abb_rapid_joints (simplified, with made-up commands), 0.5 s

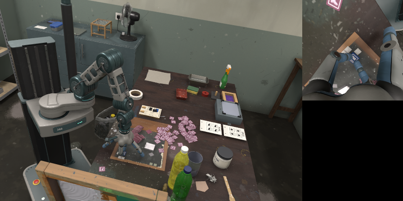R joints -70 51 34 131 0 14 -111, 382 253 22, 0 0 -100, -65 76 0, 12, tips 0 -14 158, 112 0 148, 0 17 157, -114 0 147. Torso joints 589. Camera 1109 -253 1006, -61 56 -57, 61 78 12
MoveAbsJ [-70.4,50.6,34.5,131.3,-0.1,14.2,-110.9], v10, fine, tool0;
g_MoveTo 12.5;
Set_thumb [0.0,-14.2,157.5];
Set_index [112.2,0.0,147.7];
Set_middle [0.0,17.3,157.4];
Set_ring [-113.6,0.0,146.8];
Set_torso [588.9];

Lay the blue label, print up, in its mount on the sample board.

MoveAbsJ [-76.7,45.4,25.6,130.0,-0.2,24.5,-99.4], v200, fine, tool0;
g_MoveTo 0.0;
Set_thumb [0.0,-11.0,156.0];
Set_index [112.0,0.0,147.9];
Set_middle [0.0,12.5,155.1];
Set_ring [-111.7,0.0,147.6];
